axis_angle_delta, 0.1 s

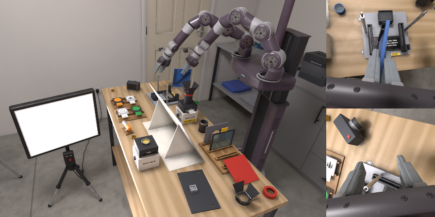R 642 -289 162, 43 -19 -88, -71 -68 -20, 62. L 491 -116 223, 54 0 -84, 1 -100 1, 10. Base. Camera 825 1283 810, -13 -84 -53, -99 12 4

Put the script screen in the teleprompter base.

right position: 0.0 0.1 0.0
left position: 0.0 -0.5 -1.5; rotation: -0.49 0.21 -0.85 0.6; gripper: 0.0
base: 0.0 0.0 0.0
